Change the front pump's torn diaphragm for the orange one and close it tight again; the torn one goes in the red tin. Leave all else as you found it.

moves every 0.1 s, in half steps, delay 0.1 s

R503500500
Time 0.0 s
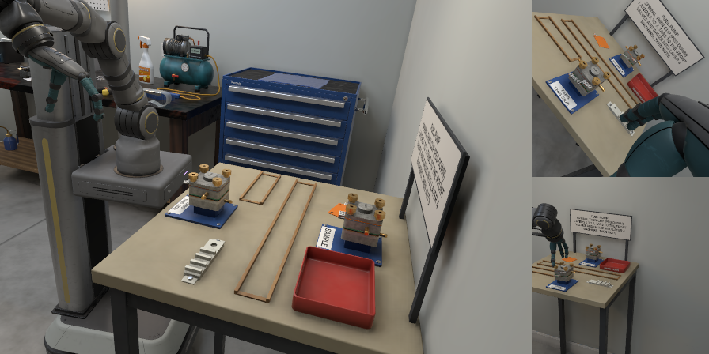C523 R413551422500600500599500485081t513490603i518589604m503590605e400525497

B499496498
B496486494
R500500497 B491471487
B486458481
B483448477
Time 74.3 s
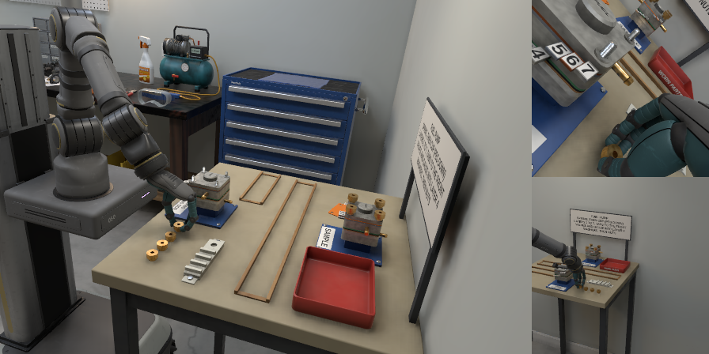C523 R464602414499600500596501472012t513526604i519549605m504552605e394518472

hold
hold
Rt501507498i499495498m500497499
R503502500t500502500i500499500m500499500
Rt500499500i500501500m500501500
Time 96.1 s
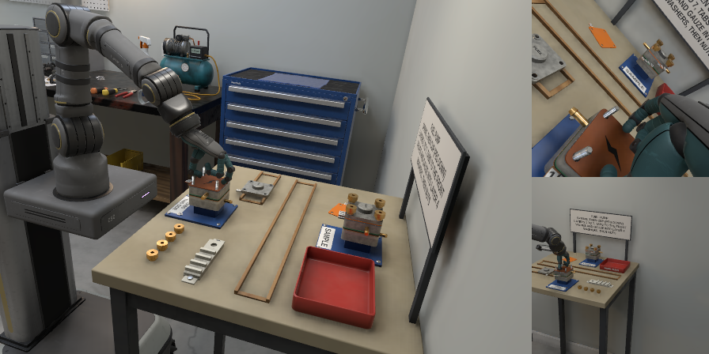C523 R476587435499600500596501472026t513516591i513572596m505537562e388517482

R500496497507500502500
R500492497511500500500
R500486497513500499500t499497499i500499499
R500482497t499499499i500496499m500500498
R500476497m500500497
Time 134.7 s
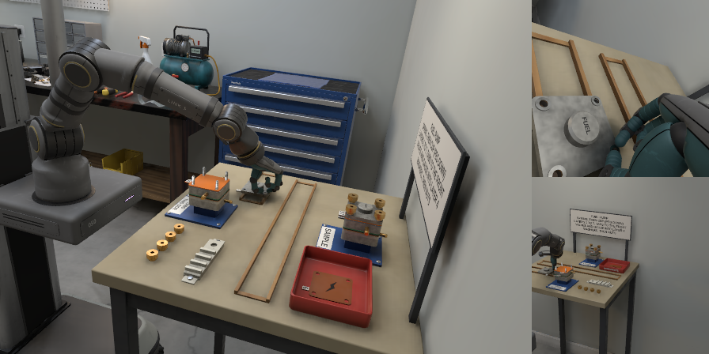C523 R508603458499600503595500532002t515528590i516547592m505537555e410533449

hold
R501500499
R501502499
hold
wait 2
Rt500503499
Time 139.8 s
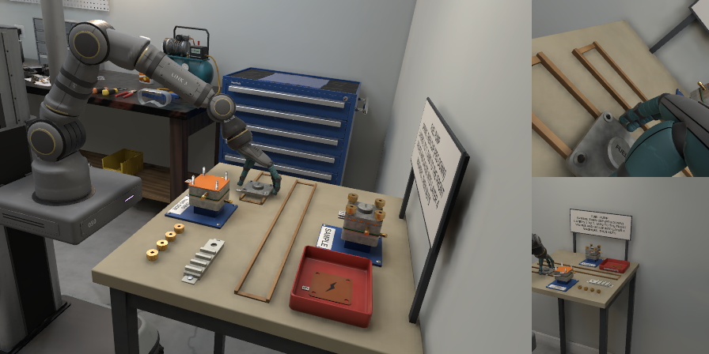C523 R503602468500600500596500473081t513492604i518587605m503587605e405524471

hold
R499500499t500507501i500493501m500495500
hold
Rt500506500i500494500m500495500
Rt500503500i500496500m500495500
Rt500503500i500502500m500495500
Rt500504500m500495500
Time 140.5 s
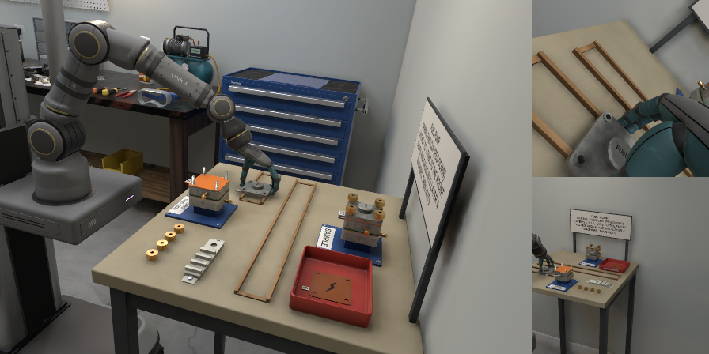C523 R503602468500600500596500473069t513499605i518580605m503581605e405524472

Rt499500500i500499500m500499500
Rt500504500i500495500m500499500
Rt500508501i500492500m500497500
Rt500512501i500493501m500496500
R501498499
R501496499t500512501i500493501m500495500
R501480499
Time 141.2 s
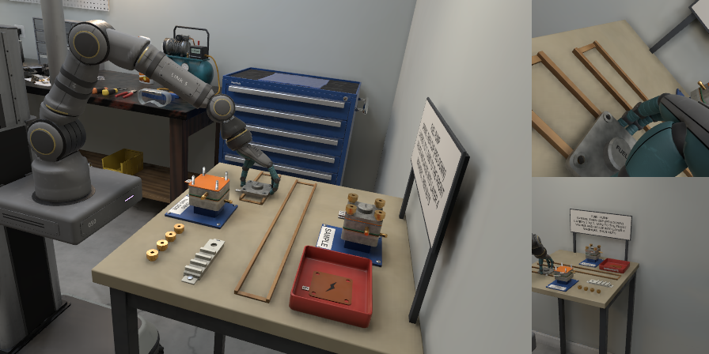C523 R503602468500600500596500473066t513501605i518579606m503579605e405524472

R500452500t501511500
R497416497
R493386493
R479376473
R456388448
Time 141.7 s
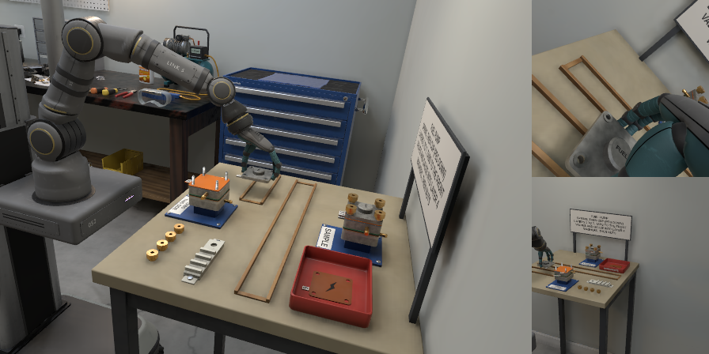C523 R502590467500600500596500473066t513500605i518578606m503579605e401523471

R432418421
R416452401
R409478391499502501500
R403492385
R410502392
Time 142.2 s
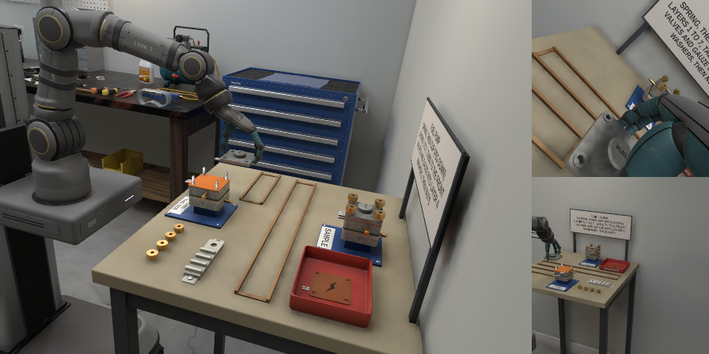C523 R491577453500600500596500473066t513500605i518578606m503579605e388518472

R423510408
R445514434
R470512463
R486506483
hold
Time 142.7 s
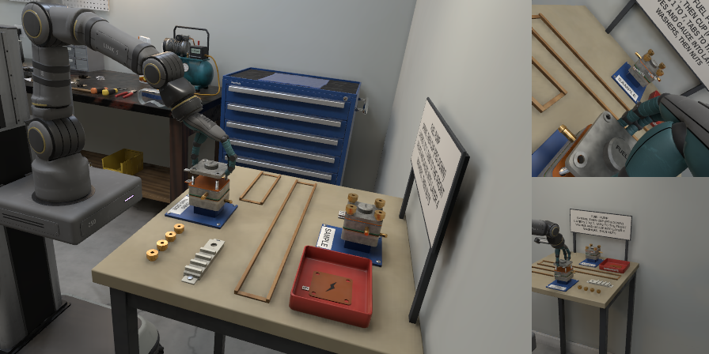C523 R476578436500600500596500472066t513500605i518578606m503579605e380517473

hold
hold
R501502499
R503506500
R503510500
R503512500
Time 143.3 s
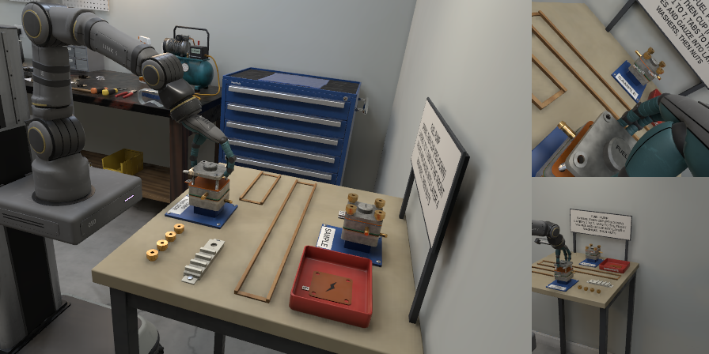C523 R476579436500600499596500472066t513500605i518578606m503579605e380517473

R501512499
R501512499
R500512497
R501512499
R500514500
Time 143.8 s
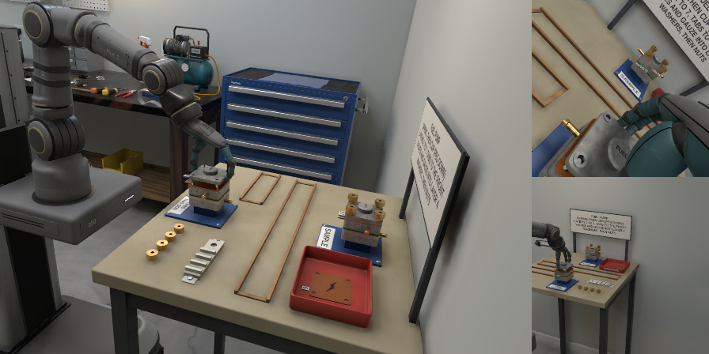C523 R476581436500600499596500472066t513500605i518578606m503579605e381517473

R500514500
R500516500
R500514500
R501510499
hold
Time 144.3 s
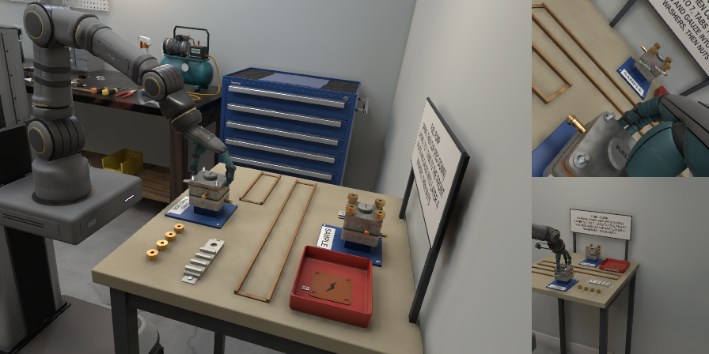C523 R476584436500600499596500472066t513500605i518578606m503579605e382517472

Rt499511501i499493500
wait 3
R499502499t500506500i500497500m500498500
Rt501500500i501500500m501500500
Rt500499500i500501500m500501500
R501502499t500498500i500501500m500502500
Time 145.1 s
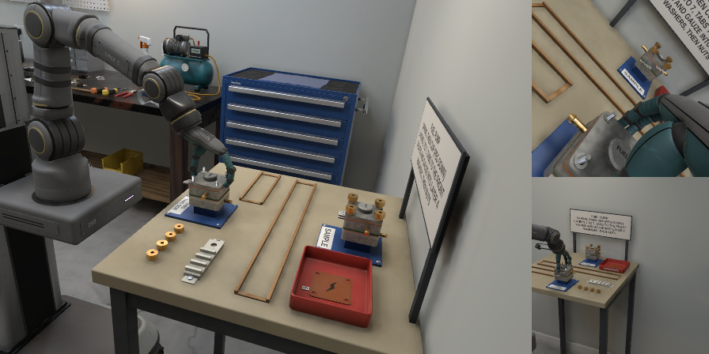C523 R476585436500600499596500472066t512500605i517578605m503579605e382517472

Rt500498500i500502500m500502500
R501498499t500497500i500503500m500503500
R500488500t500494500i500506500m500506500
R499474499i500505500
R493456493m500504500
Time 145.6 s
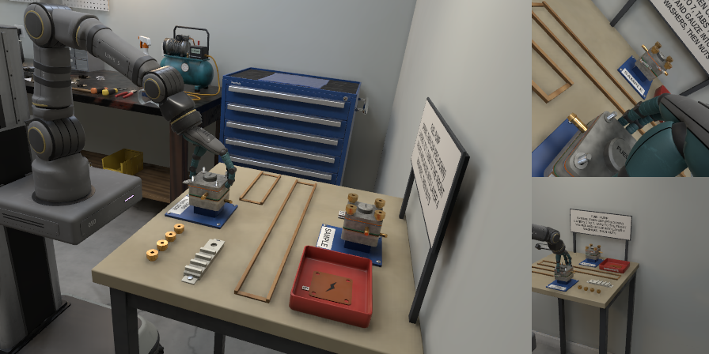C523 R476585436500600499596500472073t513496604i518582605m504582605e382517472

R488444484i500501500
R478446474
R472456468
R478472474
hold
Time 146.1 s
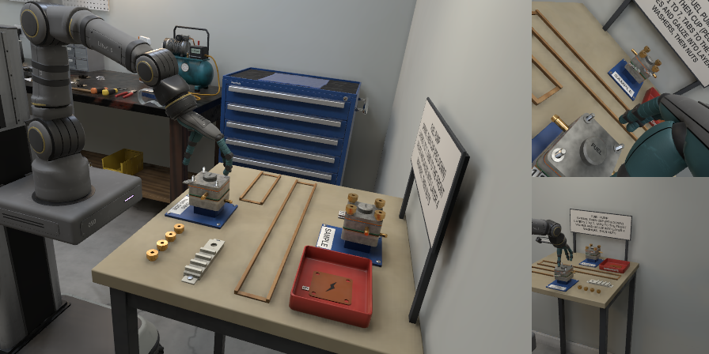C523 R473576433500600499596500472081t512492604i518587605m504587605e379517474

R496494493
hold
hold
hold
R489500474t500508501i500495501m500495500
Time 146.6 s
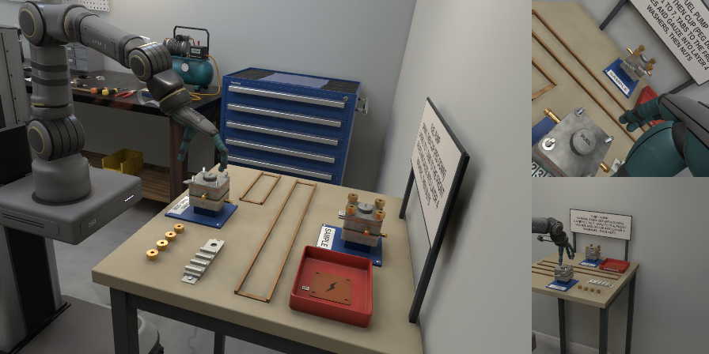C523 R472574431500600499596500472081t512492604i518587605m504587605e378517474

R477504447t500513501i500490501m500489500
R464518416t500513500i500489500m500488500
R457540403t500510500i500491499m500488500
R464576416t500509499i500492499m500488500
R473608440501500499500t500506500i500490500m500488500
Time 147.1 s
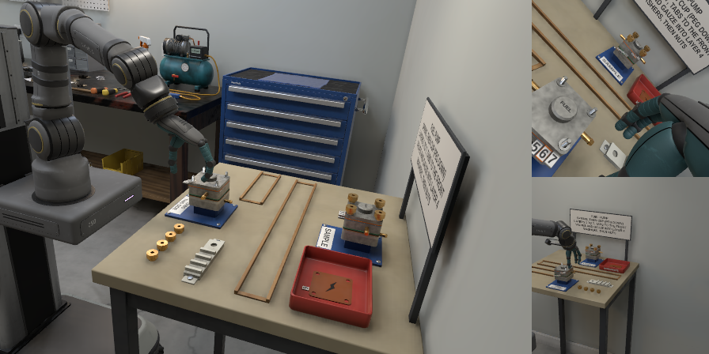C523 R466577419500600500596500472055t513506605i518574605m504573605e379517472

R485616467t500506500i500495500m500495500
R493604484500500500500t500505500i500495500m500496500
R497570494i500496500
Rt500499500i500499500m500499500
Rt500504500i500496500m500497500
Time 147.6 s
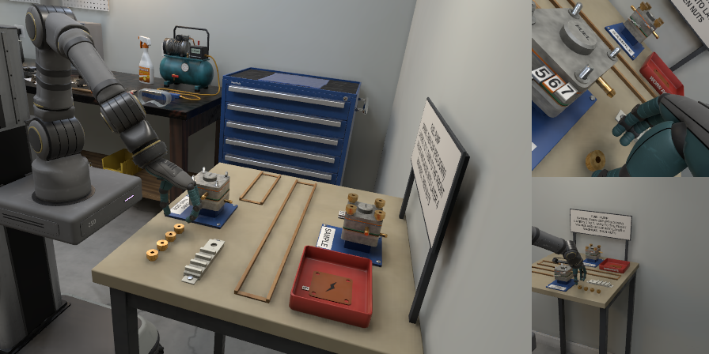C523 R464596414500600500596500472038t513514604i518565605m504564605e385518467

Rt500501500i500499500m500499500
Rt500503500i500497500m500499500
Rt500501500i500499500m500501500
R500506500t500505500i500495500m500495500
R500516500i500495500
R501526499t500505500i500495500m500495500
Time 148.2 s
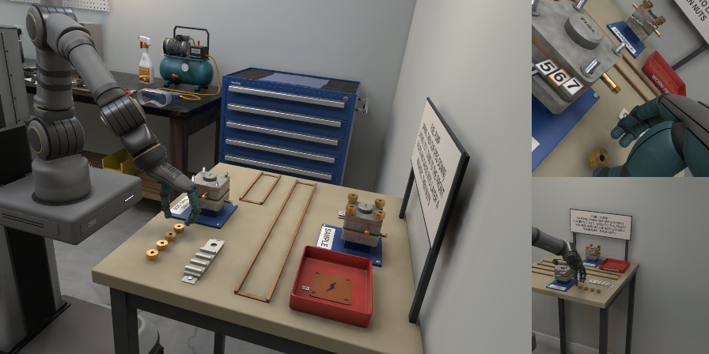C523 R464597414500600500596500472033t513516605i518562605m504562605e385518467

R501532499t500505500i500494500m500494500
R501528499t500504500i500495500m500495500
Rt500505500i500494500m500494500
Rt500504500i500494500m500494500
Rt500505500i500494500m500494500
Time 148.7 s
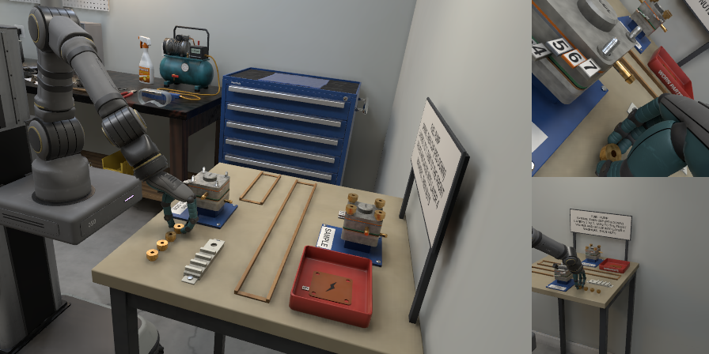C523 R464603414500600500596500472016t513524605i517553606m504553606e387519465

Rt500500499i500494500m500499500
Rt500505499i500498499m500499499
Rt501510497i500496498m500498498
Rt501514496i500495497m500497498
R501490499t501511497i500495498
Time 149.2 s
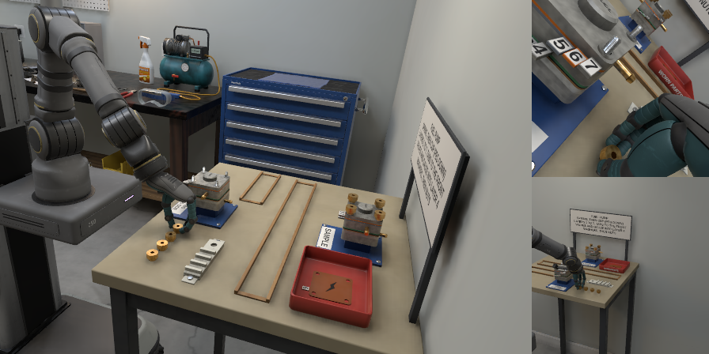C523 R464603414500600500596500472013t513525604i518550605m504551605e387519465

R501474499i499494498m500496499
R501442499500494500500
R500408500500482500500
R508378506501470501500
R521362516501460501500
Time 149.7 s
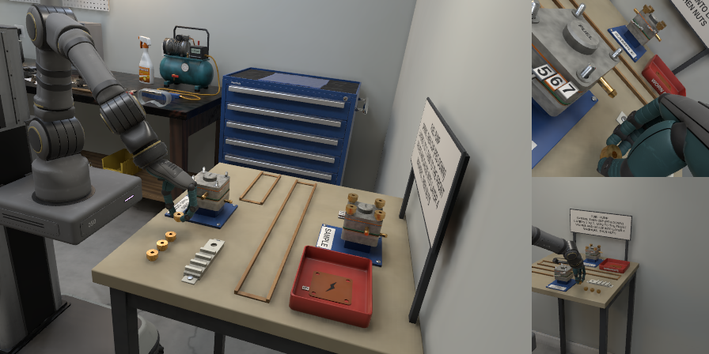C523 R464596414500600500597500475012t513526604i517550605m503551606e385518467

R546374536500456500500
R575410561500454500500t500510497i500493498m500495498
R586456573500458500500t500511497
R581498567500466500500
R557520548501476499500
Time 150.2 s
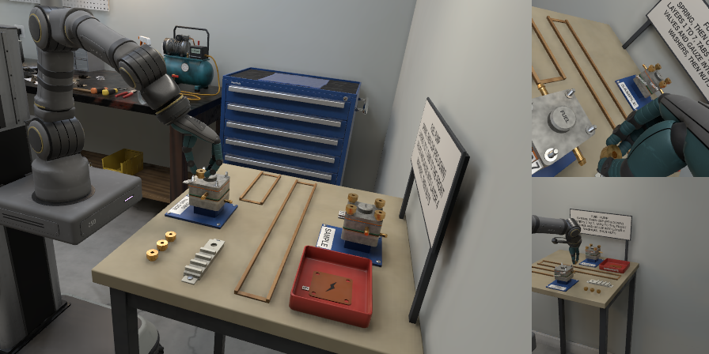C523 R475574423500600500600501505012t513526604i518550605m503551606e387519466

R532520528
hold
hold
hold
hold
R501502499507500502500
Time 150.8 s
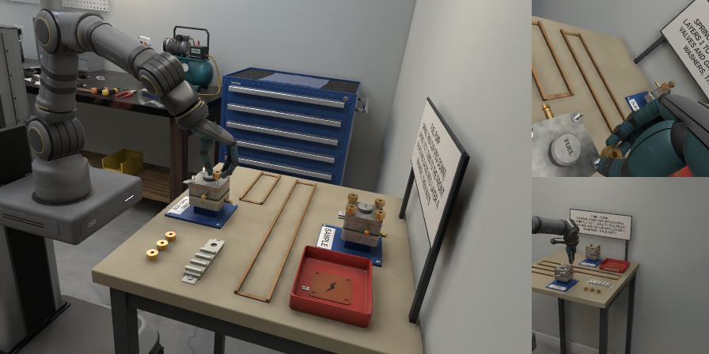C523 R480577428500600500599500513012t513526604i518550605m503551606e391520465

R503506497513500502500
R503510497513500502500
R501514499
R499514499
R499514499503506500500
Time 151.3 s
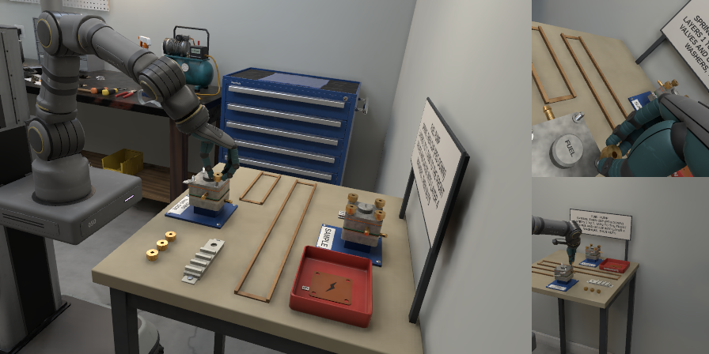C523 R481578428499600506599500513012t513526604i518550605m503551606e393521463

R501510499500542500500
R501506499500584503500
R500502500499612501500
R501500499500618500500
R501500499499618499500
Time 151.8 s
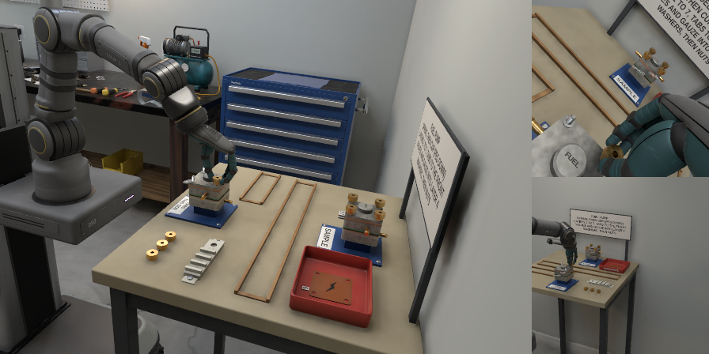C523 R481580427500600506596502472012t512526604i518549605m503551606e389519467

R501500499499618499500
R501500499497620497500
R500498497496600496500
R500498497494566497500
Rt503510497m501493497
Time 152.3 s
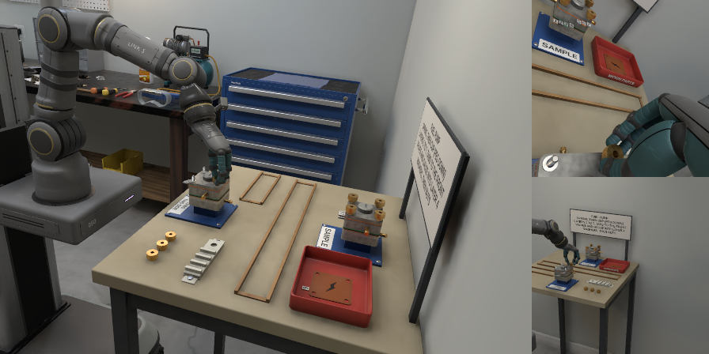C523 R481580427505600504556501417012t512526604i518550606m503552606e389519471

hold
R501500499
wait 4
R501500501
hold
hold
Rt501507498i500495498m500496498
R501498501t500502500i500499500m500499500
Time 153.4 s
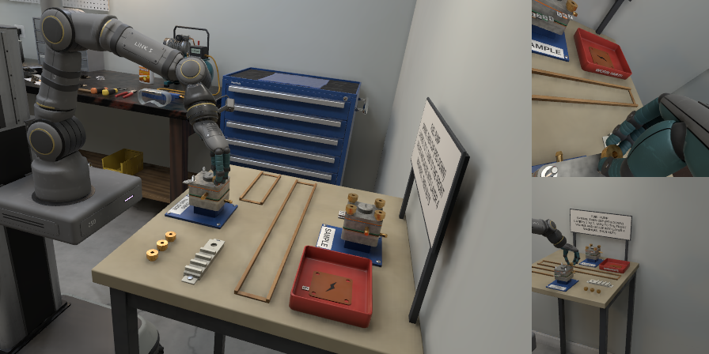C523 R481580427506600502543499410013t513525604i518550606m504552606e391519471

Rt500499500i500501500m500501500
Rt500499500i500502500m500501500
R500496500t500498500i500502500m500502500
R499492499501498501500t500497500i500502500m500502500
R492476491501492501500t500494500i500508500m500506500
R481462477501480501500t500491500i500511500m500510499
R454464450500460503500t500493500
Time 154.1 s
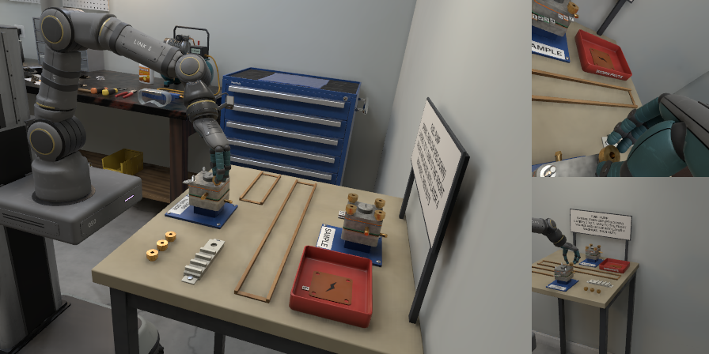C523 R481578427505600502545500411022t512521605i518555606m503557606e390519471

R430480421498438504500m500505500
R412508402497424506500
R407534398496416504500
R425572416494414503500
R448600439493418501500
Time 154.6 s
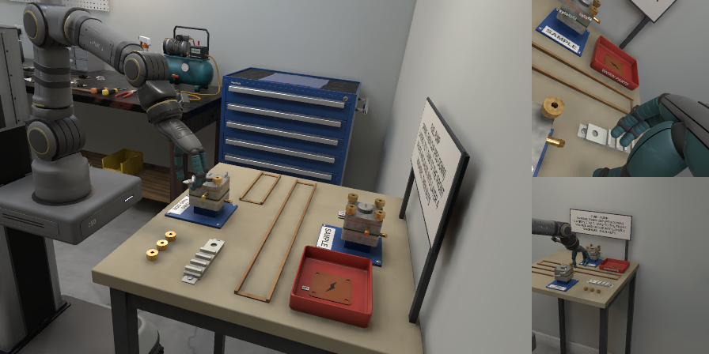C523 R466578412501600504579502438035t512515604i518563606m503563606e382518470

R472612465493434501500
R489600483494454500500
R497568494497474500500
R499536499
hold
